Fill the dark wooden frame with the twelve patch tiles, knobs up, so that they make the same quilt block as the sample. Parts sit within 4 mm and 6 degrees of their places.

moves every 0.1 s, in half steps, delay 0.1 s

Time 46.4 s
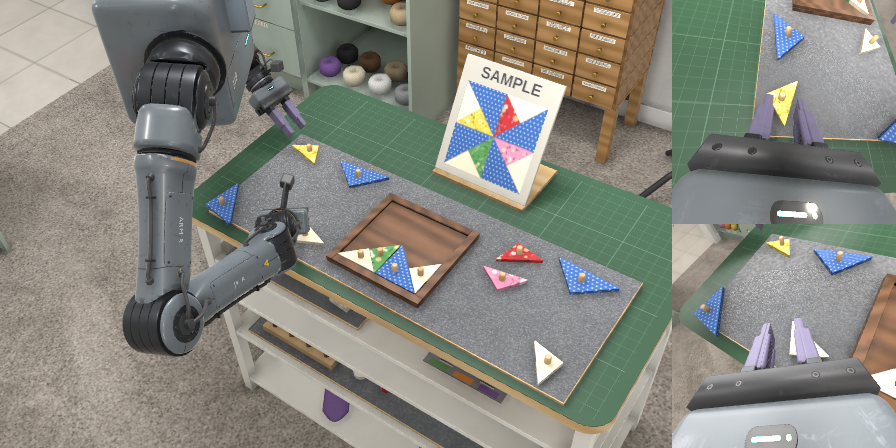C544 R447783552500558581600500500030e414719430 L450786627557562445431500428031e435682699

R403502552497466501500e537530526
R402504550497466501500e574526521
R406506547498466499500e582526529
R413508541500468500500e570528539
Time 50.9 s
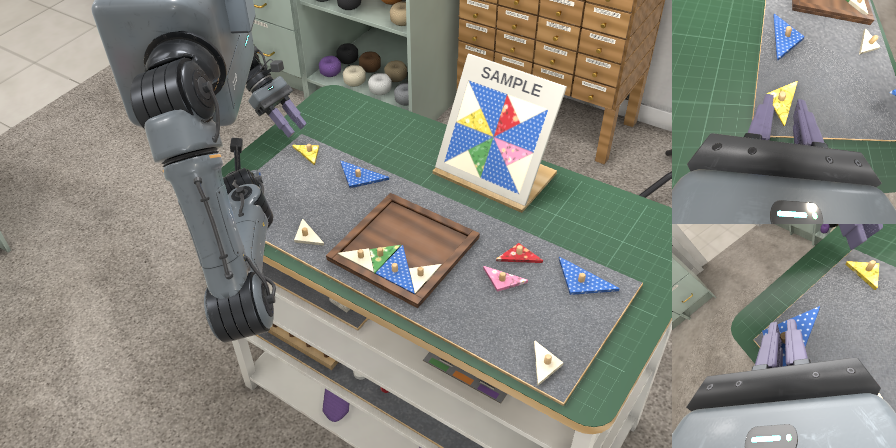C544 R420780574482560578598500522012e439730443 L450786627556562445430500428031e435682700

R578494470501536498500
R579496468501536498500
R579498466500536500500
R579500466500536500500
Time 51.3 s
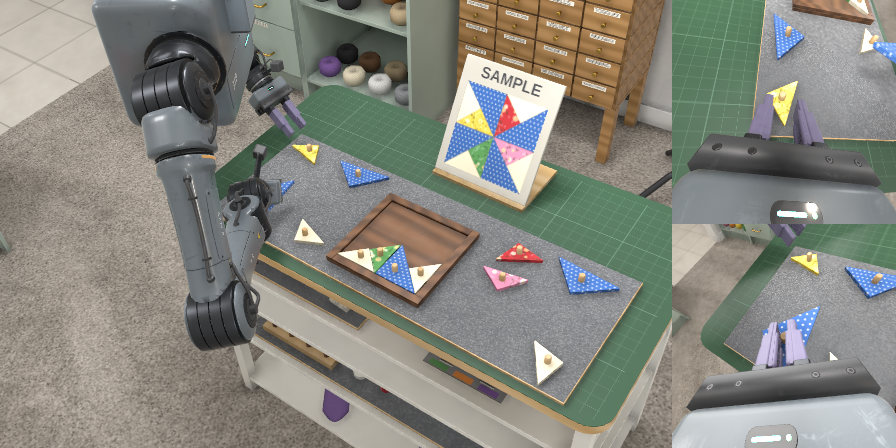C544 R437778567504560580600500494012e433725435 L450786627556562445430500428031e435682700

R579500468501536498500
R577500467500536500500
R579502466500536500500
R579504466500536500500
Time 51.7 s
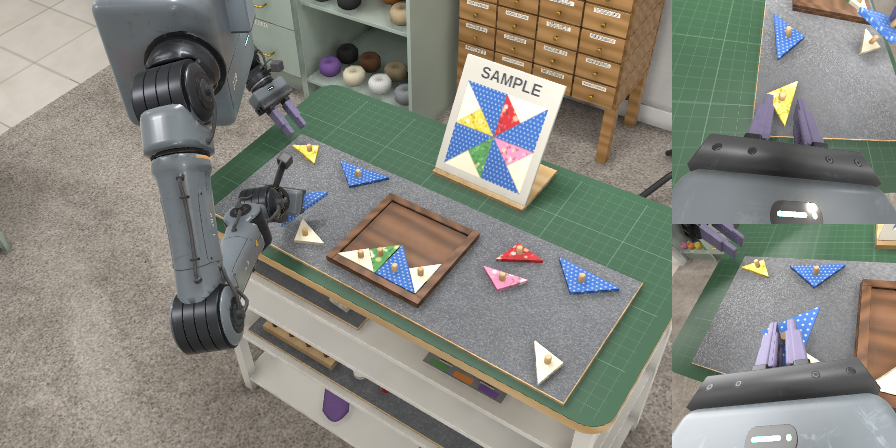C544 R455778560526560576595500467012e430721431 L450786627556562445431500428031e435682700

R577504467500536500500
R577504467500538500500
R577506467501536498500
R578510465498536499500e503512512
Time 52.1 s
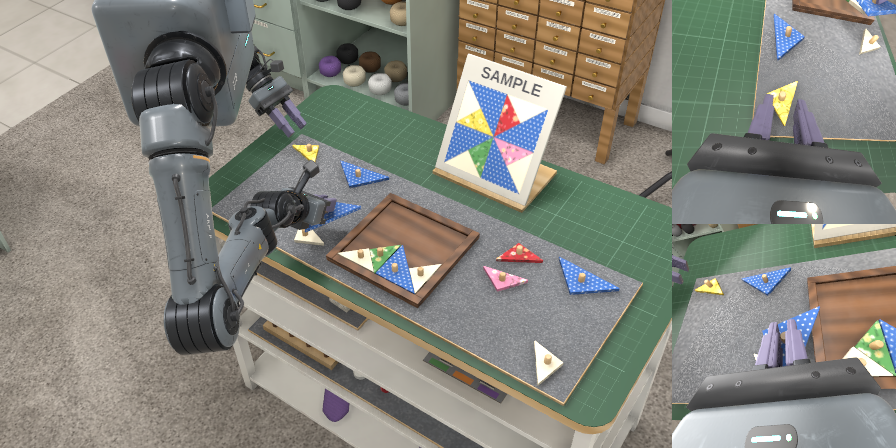C544 R472779552546560566582501443012e428722431 L450786627557562445431500428031e435682700

R578512465498536499500
R571520471500532500500
R556528475500526500500
R531532486500516500500
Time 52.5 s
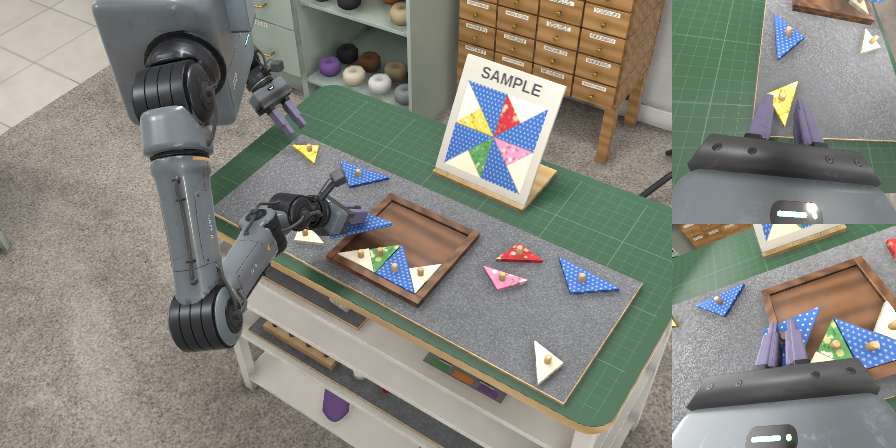C544 R489782545561560552564501423012e429725435 L450786627557562445431500428031e435682700

R510532493
R501520498
hold
hold
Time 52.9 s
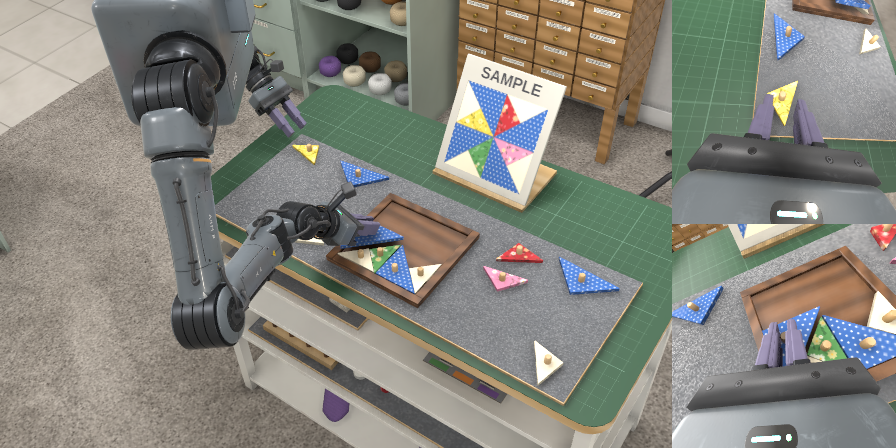C544 R493789543565560547559501419012e429728438 L450786627557562445431500428031e435682700

hold
R500504500
R502510501
R501512503
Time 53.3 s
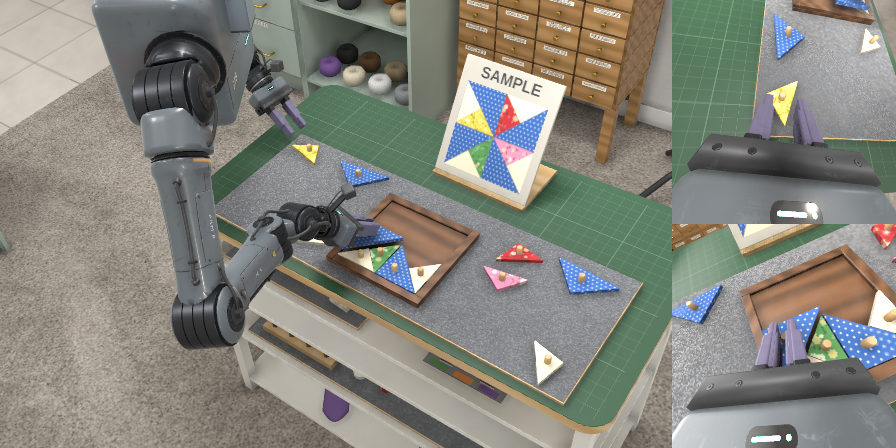C544 R493789543565560548559501419012e429728438 L450786627557562445431500428031e435682700

R499512502
R493508497
R490504493
R492504494
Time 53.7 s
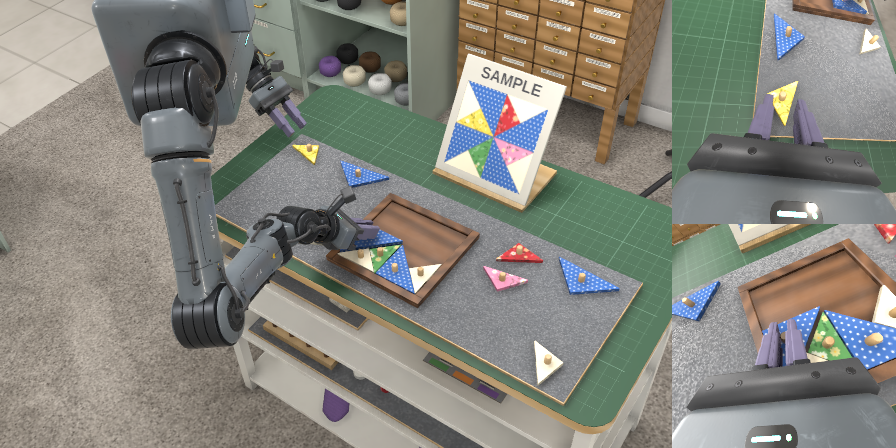C544 R492791542565560547559501419012e428728438 L450786627557562445431500428031e435682700

R495504497
hold
R497502501
hold
R497500501500500500500
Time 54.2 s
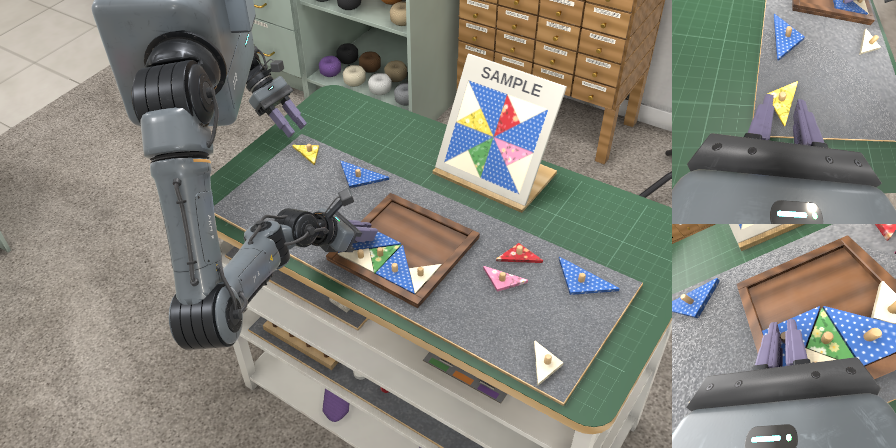C544 R492792542565559547559500419012e427728438 L450786627557562445431500428031e435682700

hold
R497500501500500500512
hold
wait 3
R500500500
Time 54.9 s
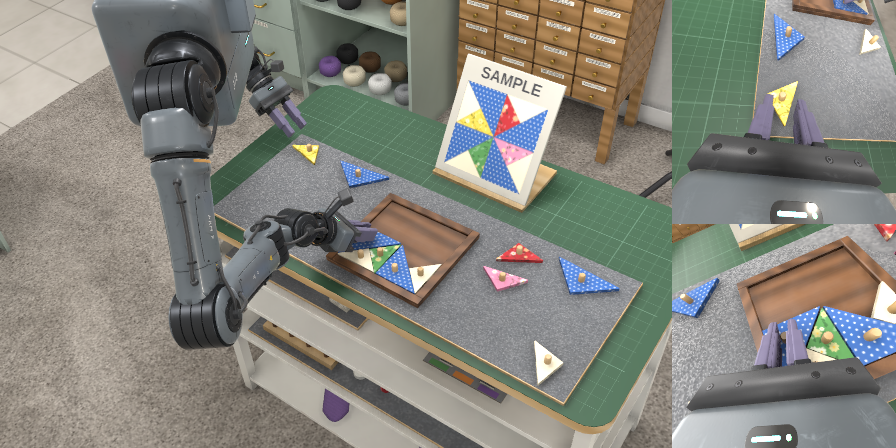C544 R491792542565559547559500419020e427728438 L450786627557562445431500428031e435682700

hold
hold
hold
hold
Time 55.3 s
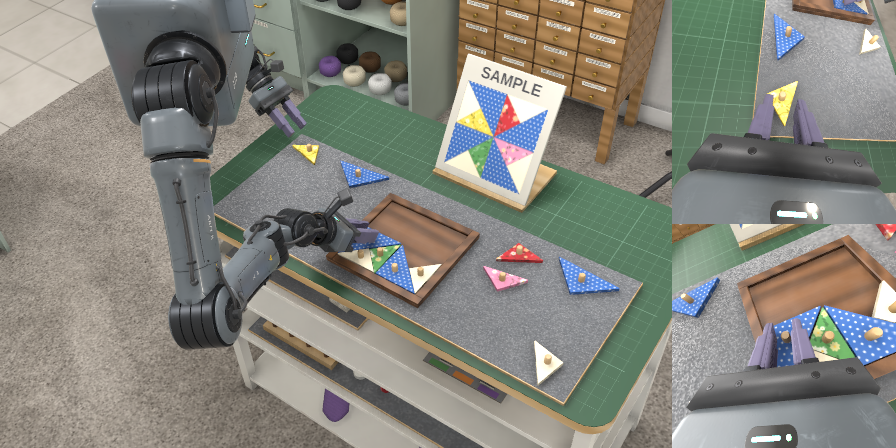C544 R491792542565559547559500419024e427728438 L450786627557562445431500428031e435682700

R500480500500500500506
R504460495
R525462470
R546474442500498500500
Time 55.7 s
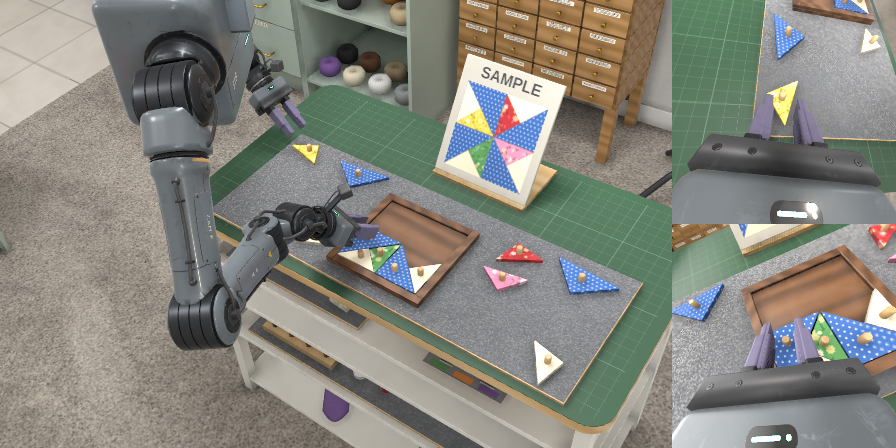C544 R492787541565559547559500419030e427727437 L450786627556562445431500428031e435682700

R559482424501496498500
R563488419501494498500
R563494419500494500500
R566496418503496499500
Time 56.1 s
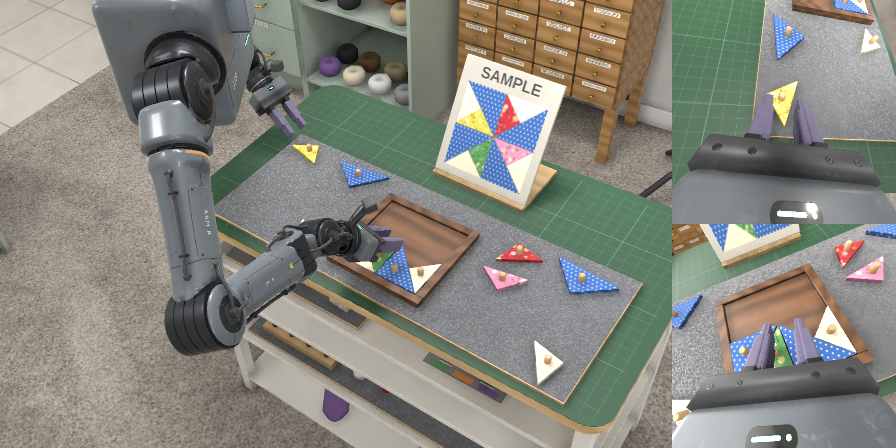C544 R505783524564559549561500421030e431714426 L450786627556562445431500428031e435682700

R566496418503496499500
R564498417500494500500
R567496416500494500500
R567498416501496498500
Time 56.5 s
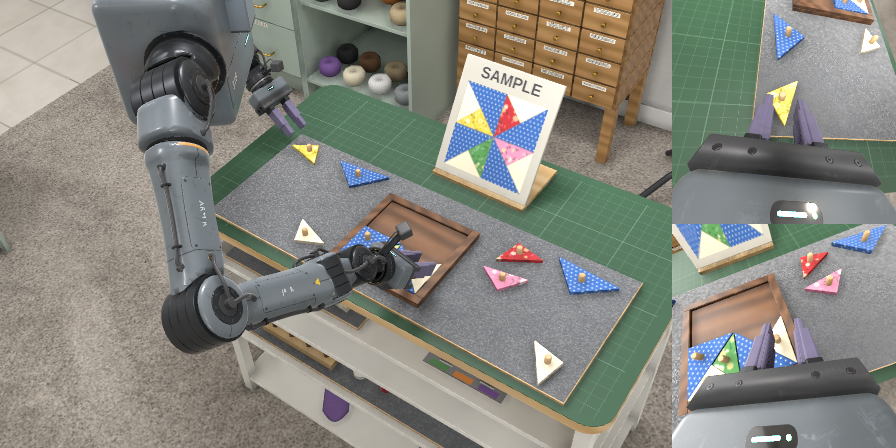C544 R520783506562558552564500423030e434704420 L450786627557562445431500428031e435682700

R564500417501496498500
R566498418501496498500
R566498418500496500500
R566500418500496500500
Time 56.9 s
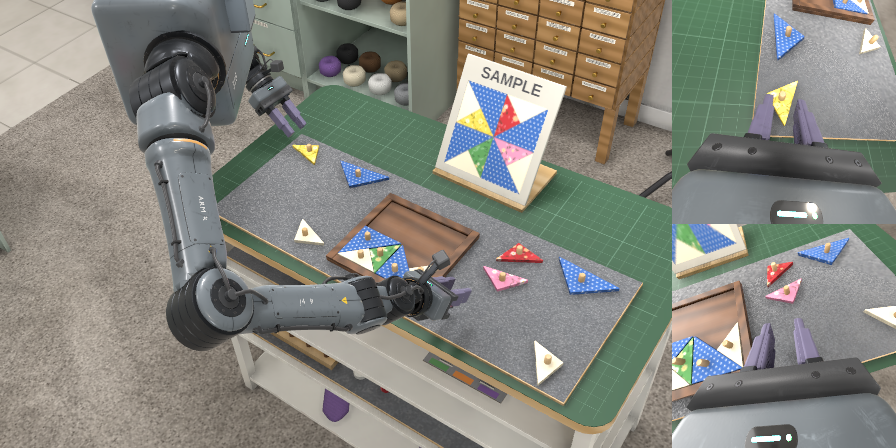C544 R534782487561557555567500425030e437699418 L450786627557562445431500428031e435682700

R566502418501494498500
R564504417
R564504417501496498500
R565504420501496498500
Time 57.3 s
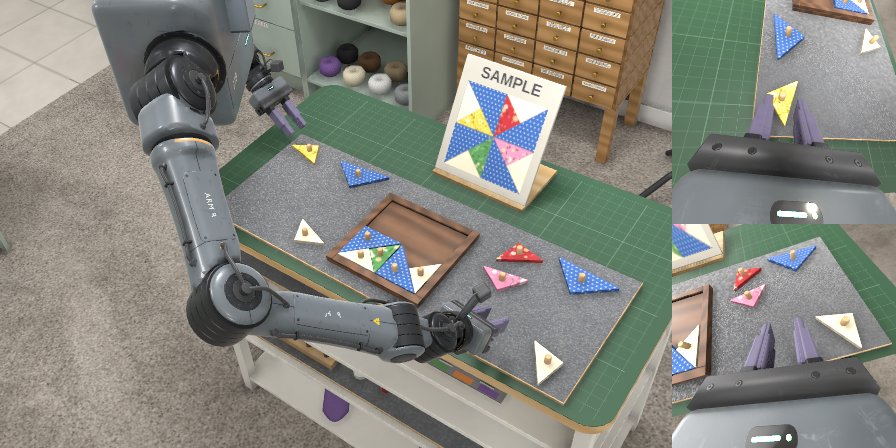C544 R549783469560556557569500428030e444699420 L450786627557562445431500428031e435682700

R561506425500496500500
R552508436500496500500
R538512451
R525514470
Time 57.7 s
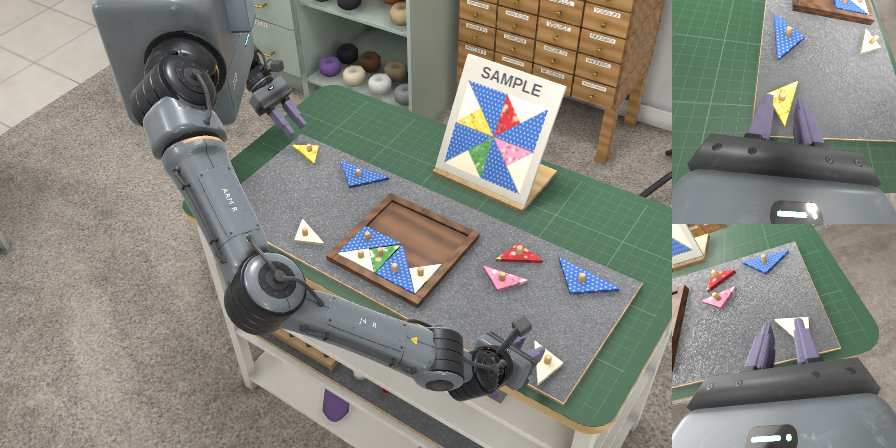C544 R561784453558555560572500430030e455701425 L450786627557562445431500428031e435682700

R511510485
R503504495498500499500
R500500500
hold
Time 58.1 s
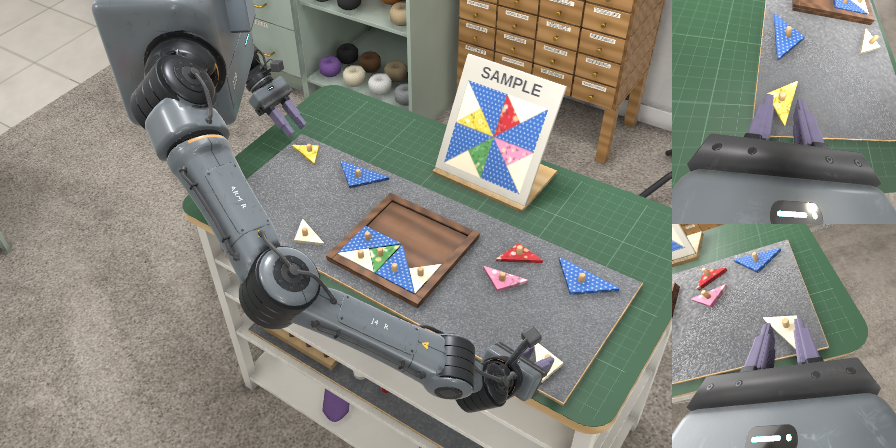C544 R563786451558555560572500430030e460702428 L450786627557562445431500428031e435682700

R501500503500500500496
R509508509
R518516519
R523520526
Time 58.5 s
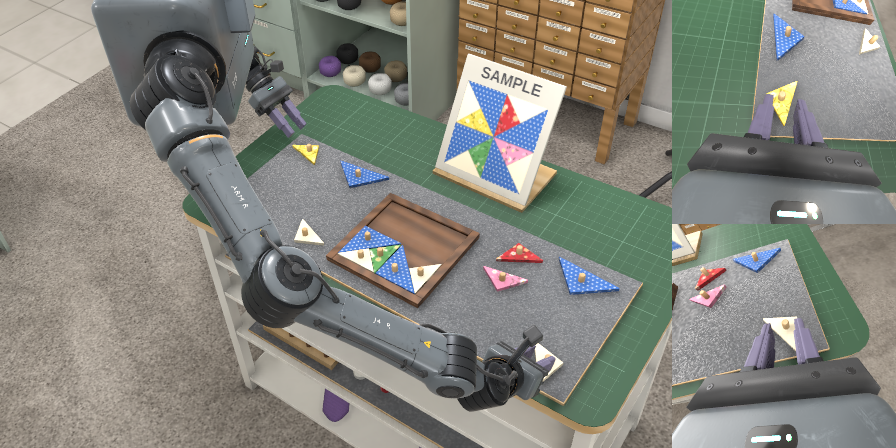C544 R565787452558555560572500431028e461703429 L450786627556562445431500428031e435682700

R524524524
R519524520
R515522516
R511516509
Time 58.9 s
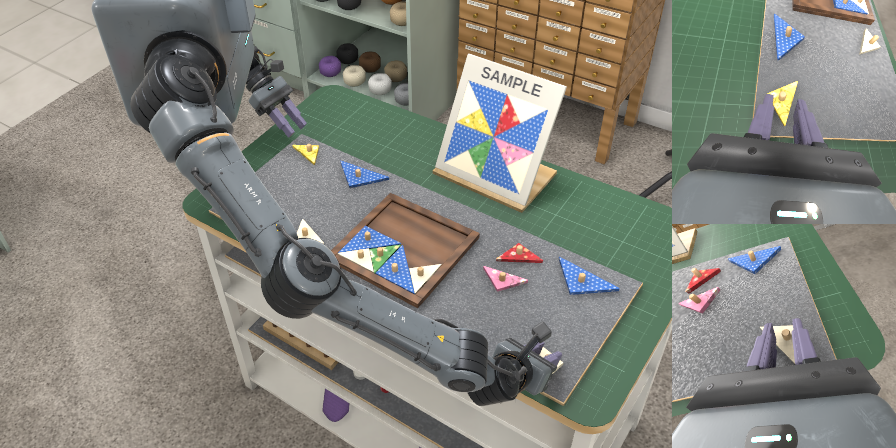C544 R569792457558555560572500431026e467706436 L450786627557562445431500428031e435682700

R506510505
R504506502
hold
hold
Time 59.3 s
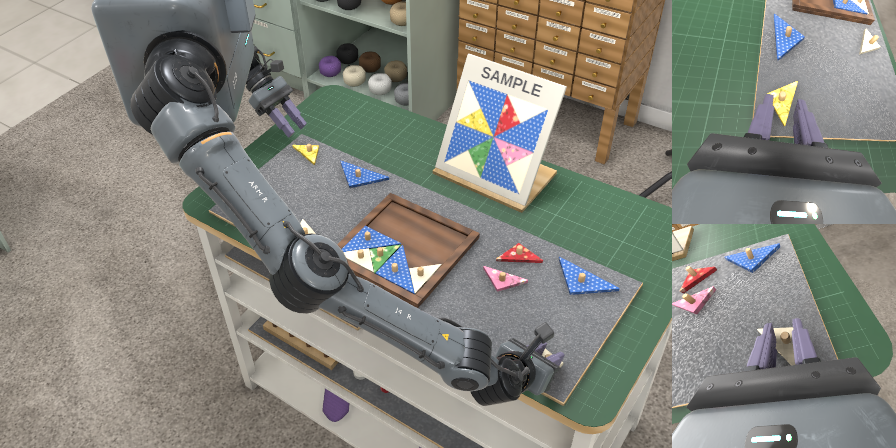C544 R571794458558555560572500430026e470708439 L450786627557562445431500428031e435682700

R498500499500500500474
hold
hold
hold
hold
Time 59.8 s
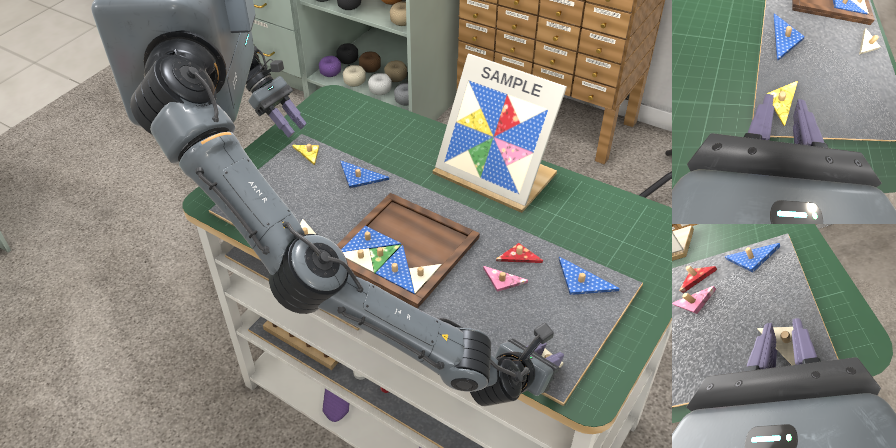C544 R571794458558555560572500430026e470708439 L450786627557562445431500428031e435682700

hold
hold
hold
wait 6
R500482500
